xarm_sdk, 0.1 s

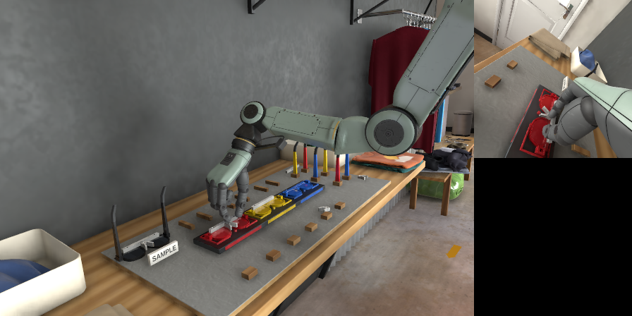R 490 351 63, 1 -2 -100, -23 97 -2, 8, tips 20 36 149, 21 74 150, 8 53 89, -13 48 80. Base. Camera -265 715 436, 86 -44 -26, -47 -88 -5
arm.set_servo_cartesian([490.5, 350.8, 63.4, -178.7, 0.2, -166.7])
arm.set_gripper_position(59)
arm.move_thumb(20.2, 36.5, 149.1)
arm.move_index(20.9, 74.3, 149.7)
arm.move_middle(8.2, 52.8, 89.2)
arm.move_ring(-13.4, 48.4, 79.7)
base.move(0.0, 0.0, 0.0)

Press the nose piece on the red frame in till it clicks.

arm.set_servo_cartesian([488.0, 347.3, 46.3, -178.1, -0.1, -166.7])
arm.set_gripper_position(67)
arm.move_thumb(20.9, 36.5, 149.1)
arm.move_index(20.5, 75.7, 150.3)
arm.move_middle(8.2, 52.8, 89.3)
arm.move_ring(-13.4, 48.4, 79.8)
base.move(0.2, 0.0, 0.0)
